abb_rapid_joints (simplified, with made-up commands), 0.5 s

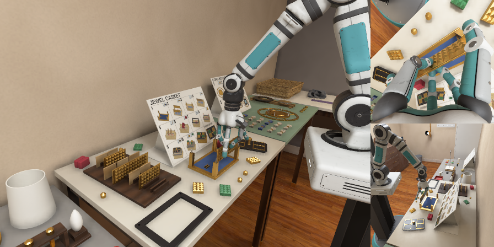R joints 5 12 131 -1 39 11, 438 -33 116, -3 -1 -100, 97 -26 -3, 5, tips 0 -10 146, 89 -29 145, 6 9 146, -7 9 146, -100 -33 140. Torso joints 665. Base. Camera 290 831 518, 35 -87 -35, -92 -38 5
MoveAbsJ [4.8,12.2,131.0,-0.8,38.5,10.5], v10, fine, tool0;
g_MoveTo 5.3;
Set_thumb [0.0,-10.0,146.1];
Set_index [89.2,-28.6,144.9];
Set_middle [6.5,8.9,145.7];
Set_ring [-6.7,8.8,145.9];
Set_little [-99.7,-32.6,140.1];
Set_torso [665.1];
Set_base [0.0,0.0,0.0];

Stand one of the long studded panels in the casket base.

MoveAbsJ [4.8,12.7,131.1,-0.8,37.8,10.6], v10, fine, tool0;
g_MoveTo 0.0;
Set_thumb [0.0,7.4,134.8];
Set_index [89.8,-28.8,144.6];
Set_middle [0.2,-5.2,136.5];
Set_ring [0.7,-5.8,136.0];
Set_little [-99.6,-32.5,140.5];
Set_base [-0.1,0.0,0.0];
